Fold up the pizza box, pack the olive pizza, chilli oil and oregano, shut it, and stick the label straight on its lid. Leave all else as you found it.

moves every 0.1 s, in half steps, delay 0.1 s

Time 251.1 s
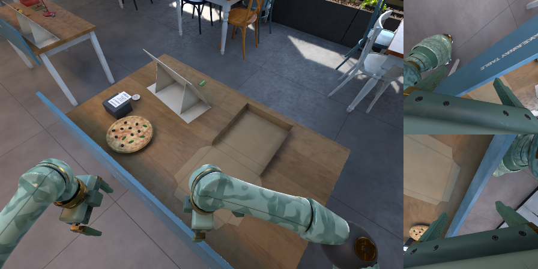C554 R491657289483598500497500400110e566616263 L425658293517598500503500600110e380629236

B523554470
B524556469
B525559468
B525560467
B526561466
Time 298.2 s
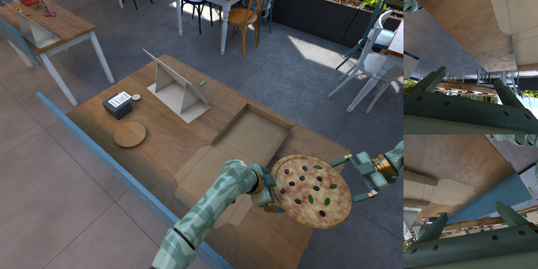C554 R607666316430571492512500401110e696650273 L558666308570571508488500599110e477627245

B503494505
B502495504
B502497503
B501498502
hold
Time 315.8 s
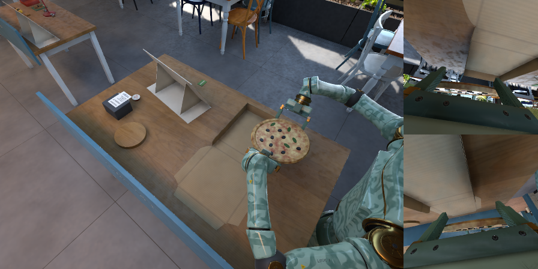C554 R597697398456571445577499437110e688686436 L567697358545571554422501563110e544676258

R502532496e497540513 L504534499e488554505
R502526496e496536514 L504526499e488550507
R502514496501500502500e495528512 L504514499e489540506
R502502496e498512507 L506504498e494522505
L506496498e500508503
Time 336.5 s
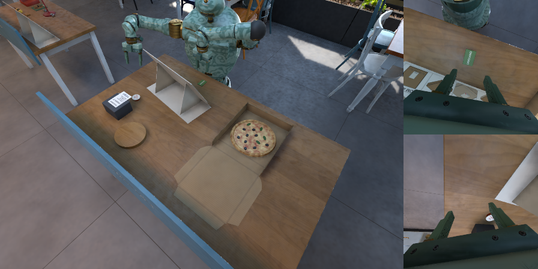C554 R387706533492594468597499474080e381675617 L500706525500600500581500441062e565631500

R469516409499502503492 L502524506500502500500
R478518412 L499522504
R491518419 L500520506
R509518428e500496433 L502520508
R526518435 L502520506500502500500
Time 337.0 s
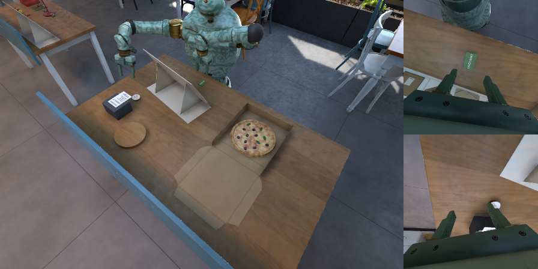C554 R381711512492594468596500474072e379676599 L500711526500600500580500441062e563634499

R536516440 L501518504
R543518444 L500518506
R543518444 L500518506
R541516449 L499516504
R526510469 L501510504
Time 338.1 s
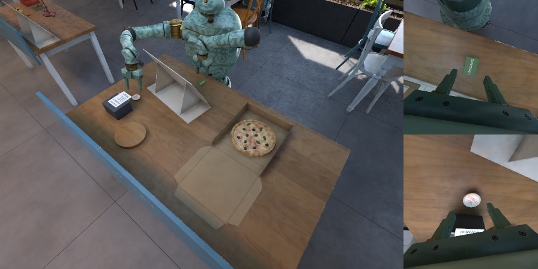C554 R394718491491594467596500474072e381677578 L500718528500600500580500440062e560637497

hold
L500500500
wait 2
R503522497501500502493 L500526500500502500493
R504544492 L500552500
R503548491 L500556500500500500500
R502540493 L500548500
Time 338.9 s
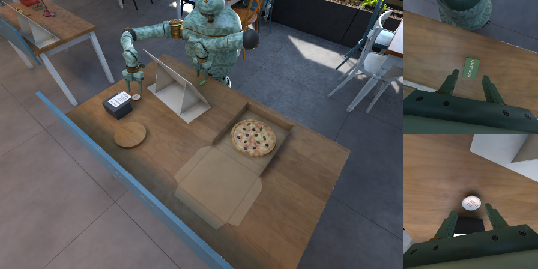C554 R394723490491594467596500474065e382678577 L500724527500600500579500439055e558641495

R503534495 L503538501
R501528496 L503530501
R499516498 L502518499
hold
hold
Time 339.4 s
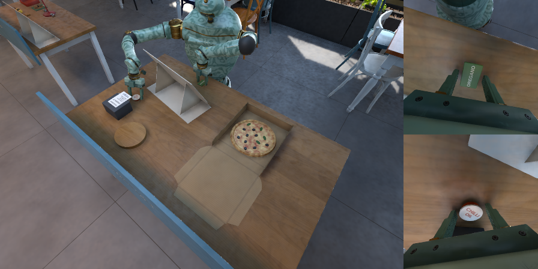C554 R395732488491594467596500474065e382682576 L500734527500600501580501439055e556646493

hold
hold
R500498500500500500496 L500500500497500499496
L500498500
R500498500500500500496 L500498500497500499496
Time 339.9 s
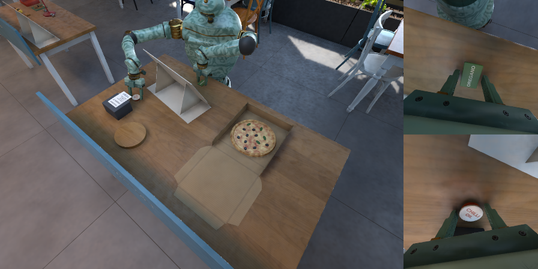C554 R394732488491594467596500474061e382682576 L500734527500600500579500439051e555646493

hold
R501500502500500500496 L501498502500500500496
hold
R501498502500500500496 L501498502500500500496
hold
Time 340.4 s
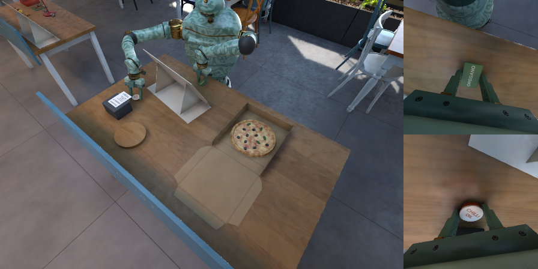C554 R394732488491594467596500474050e382682576 L500733527500600500579500439040e555646494

R502498499500500500496 L500498500500500500496
hold
hold
R500474506 L501478502
R501450510 L501456502500500500506
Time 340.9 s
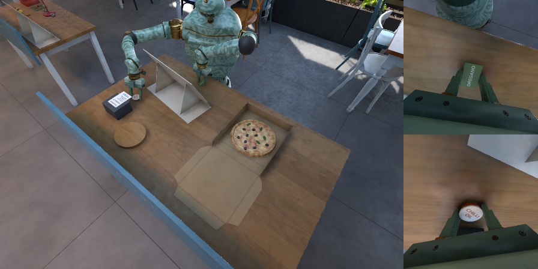C554 R394730488491594468596500474050e382681576 L500732527500600500579500439039e556645494

R500440513 L503440503
R495444516 L503432501
R479452532 L505438496500504500500
R463462549 L511450494500508500500
R453470563 L514460491500510500500
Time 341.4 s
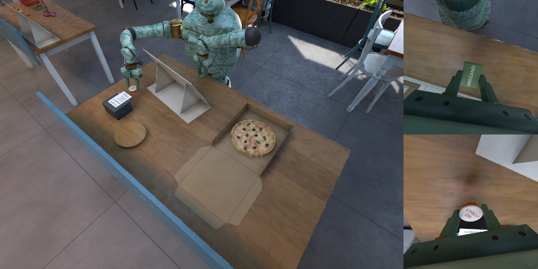C554 R391717494491594467596500474050e381677580 L501717527499600500578500437039e561637497

R446476574499502498500 L517470488501512497500
R453480582501504497500 L519476486501514497500
R465482587504506499500 L519482486500514500500
R480482590508510498500 L520488485500514500500
R494484594509514495500 L521492487499514498500
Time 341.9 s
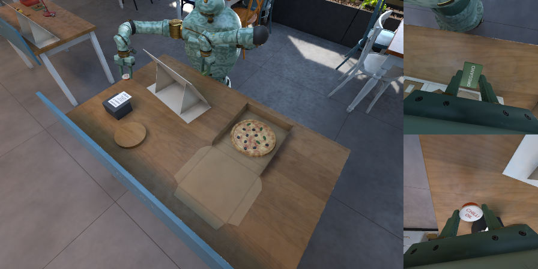C554 R379711516490594468595500470050e379676601 L506710523500600500570501428039e570635497

R506486599511516494500 L520496485499514498500
R516486602513518494500 L520498485500516500500
R520484603515520493500 L522500485500516500500
R519486601515520493500 L522500485500516500500
R518486601513520494500 L520498485500516500500
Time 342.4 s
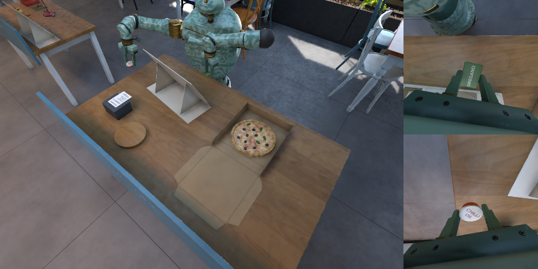C554 R383706546491598481588499453050e383676625 L512709518500600501557501418039e579639495

R518486603513520494500e527508567 L520498485497514499500
R518486603513518494500 L522498485497514499500e522516495
R517488593513518494500 L520500485500514500500
R512492557509512495500 L512500492500510500500
R504496520
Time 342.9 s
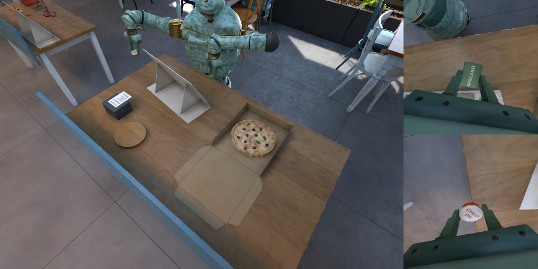C554 R387703570493599490580500440050e390677641 L517709514499600500546500411039e585643494

hold
R500500500 L500500500
hold
hold
B500501500
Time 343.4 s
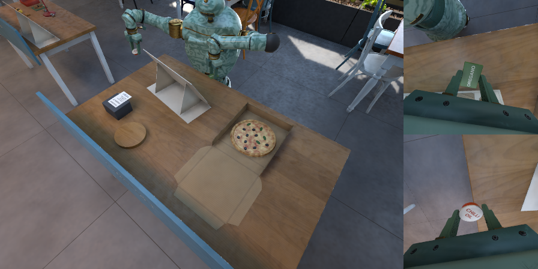C554 R387703571494599491579500439050e391676642 L517709514500600500546500411039e586643494

B501506498
B503512496
B504519494
B505526491
B507532489
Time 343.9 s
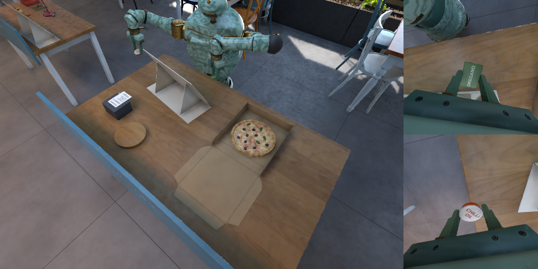C554 R393703569494599491578500438050e399676641 L522709510500600500544500410039e591643489

B509537487
B510542486
B510548484
B511553482
B513556481
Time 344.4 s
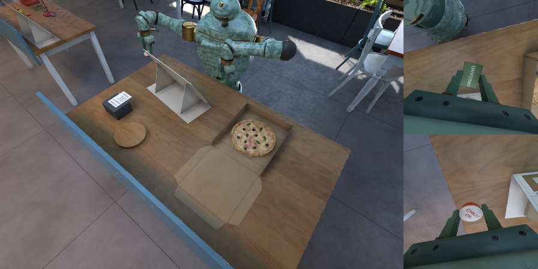C554 R410703565493599492575500434050e417676636 L536709499500600500539500408039e601643476

B514560480
B514564479
B515565478
B516567477
B516569477
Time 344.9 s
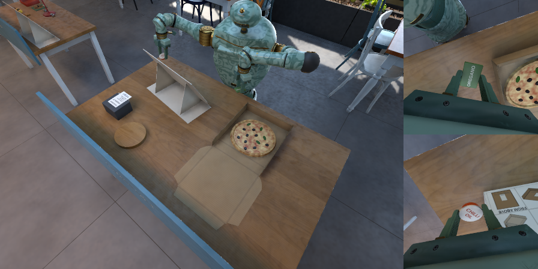C554 R440703555492599492569500427050e456676624 L559709478500600500531500405039e624643447

B516570476
B515569477
B515569477
B515566477
B515565478
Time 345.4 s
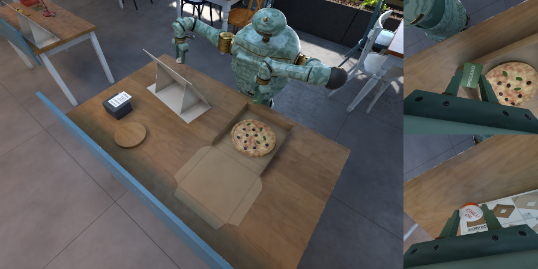C554 R468703542492599493562500421050e491676610 L580709455500600500522500402039e642643418

B515564479
B514560480
B513556481
B511552482
B510547484
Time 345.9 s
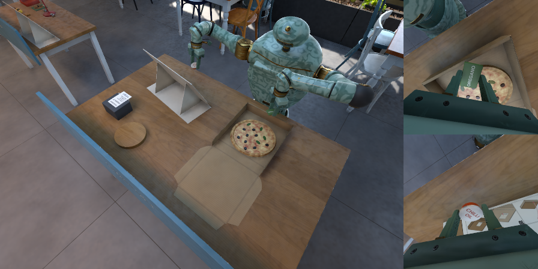C554 R490703530491599494556500417050e514676598 L595709435500600500515500401039e653643397

B510542486
B508537488
B507531490
B506525491
B504519493
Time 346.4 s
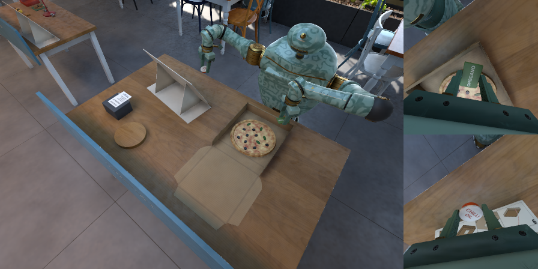C554 R504703521491599494552500415050e533676587 L605709421500600500510500401039e661643379

B502512496
B501505499
hold
hold
hold
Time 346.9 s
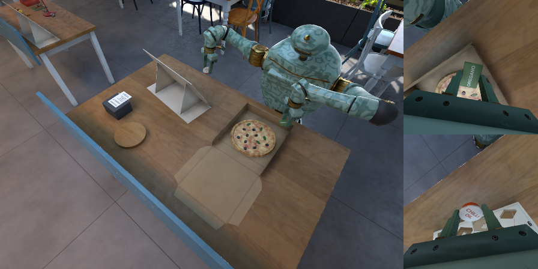C554 R507703519491599494551500414050e538676584 L607709418500600500509500400039e663643374

hold
hold
R527502470502486499500
R555504437502470499500 L498502501
R564506424504464499500
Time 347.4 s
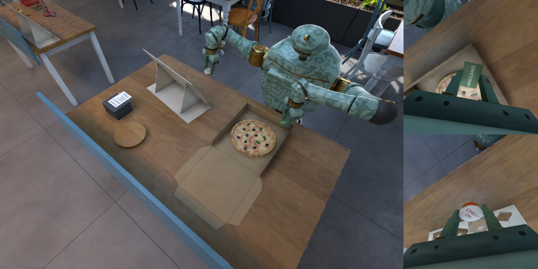C554 R511704514492599494557500418050e536676583 L607709419500600500510500400039e663643374

R564506424503464497500
R563504425503464497500 L500500503
R563504425503464497500 L500502503
R563506425502464499500
R563506425502464499500 L500502500
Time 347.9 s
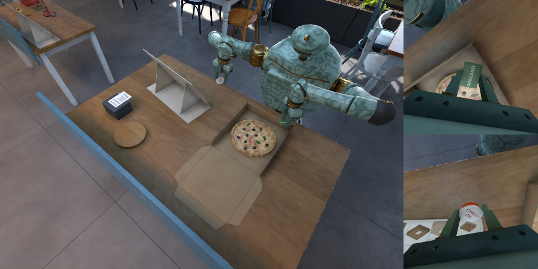C554 R528706493495600496582502442050e519674565 L606710419500600500510500400039e662643375

R564504424503464497500e444500381
R564504424502464496500e458492376 L498502501
R564504424503464497500e469488373
R563506425502464499500e482492370 L500500503
R563506425502464499500e492488377 L500500503
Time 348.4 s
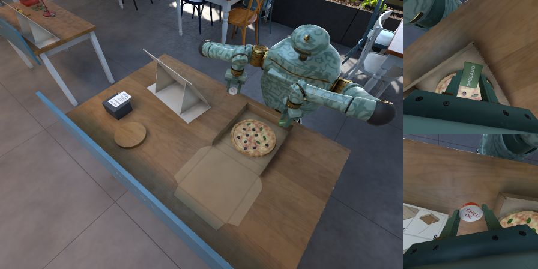C554 R547708470498600498597502476050e504673525 L606710419500600500510500400039e661643375

R563504425500464497500e506490378 L500502503
R563504425502464496500
R560510428502466499500 L501506502
R551528443500476500500 L501524502
R540546460499484498500 L501542502
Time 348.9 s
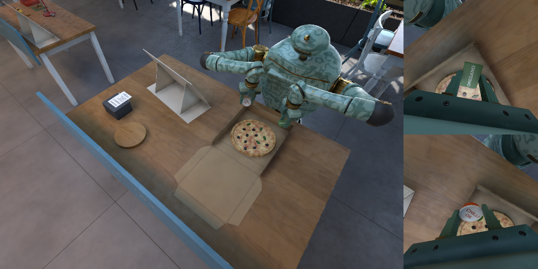C554 R563711451499600500600501506050e509673494 L606713419500600500509500400039e660645374

R525558480e510560468 L504556502
R511562494499498498500e505564491 L506560501
R504556502e503554503 L506554501500500500500
R503546503e502544506 L504546502
R503536503e504536505 L501536502
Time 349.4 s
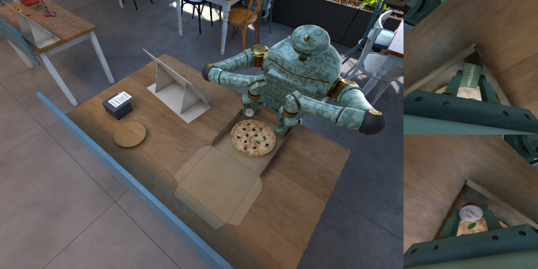C554 R567726449500600500600500510050e510686490 L607727419500600500510500400039e658653371

R501528502 L500528500
R500516500 L503516500
hold
hold
R501500502
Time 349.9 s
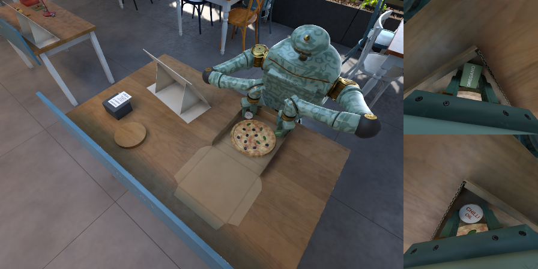C554 R567731449500600500600500510050e511692491 L607732420500600500510500400039e656658370

R501500502500500500510 L500498500500500500510
R501500502500500500506 L500498500500500500505
hold
hold
hold
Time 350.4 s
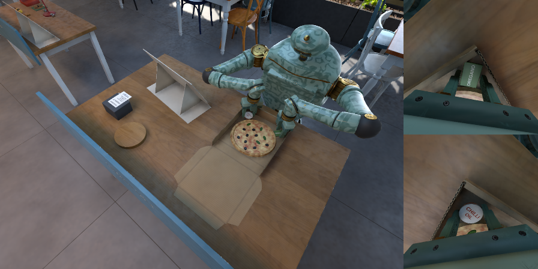C554 R567731449500600500600500510050e511692491 L607732419500600500510500400044e656658370

hold
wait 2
R500494500 L500494503
R500468500 L498468501
R499440498 L497440500
R496424495498504501500 L493424498498496501500
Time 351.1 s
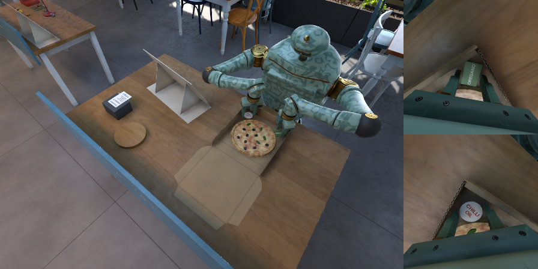C554 R566726449500600500600500510056e510685491 L606728419500600500510500400044e658653372

R488424495498512501468e497434503 L485422494498488501480
R462444495496530501500e490456529 L467442478497470505500
R435470494491548502500e482478554 L448468462495450509500
R417488493488560505500e481490565 L437484451495438512500
R412496494487564506500e483494568 L434490445493434514500
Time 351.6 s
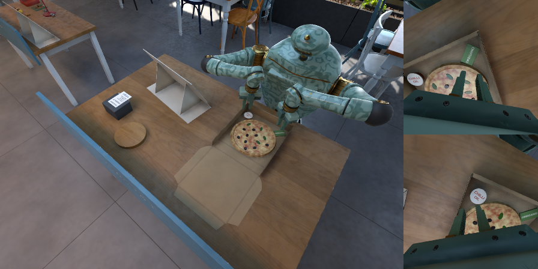C554 R556712447498600495598501481024e507674500 L597713413496600496538498407024e658642376

R411496495487566506500e486500565 L433492444493432514500
R417496496487564506500 L437494448493436514500
R449500498493538504500 L462498469495460509500
R484500500497512503500 L488498489
R500498500
